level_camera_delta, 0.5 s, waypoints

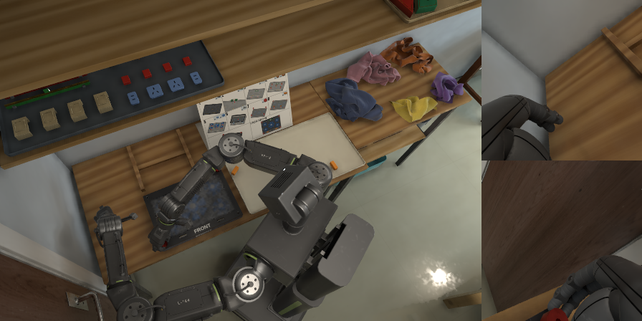R -237 1308 333, 0 100 0, -57 0 -82, 18, tips 12 22 105, 20 51 105, 5 53 105, -8 36 47, -18 35 42. L -415 1237 401, 0 100 0, 64 0 -77, 81, tips 13 11 103, 20 -89 104, 5 -90 105, -9 -33 55, -18 -33 50. Base. Camera 1362, 4 88 47, 100 -4 0

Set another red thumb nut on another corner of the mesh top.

R500502500500500500505t500497500i500502500m500503500r500499501l500500500 L500501500500500500499t501500500i500500501m500500500r500500500l500500501 B500500500
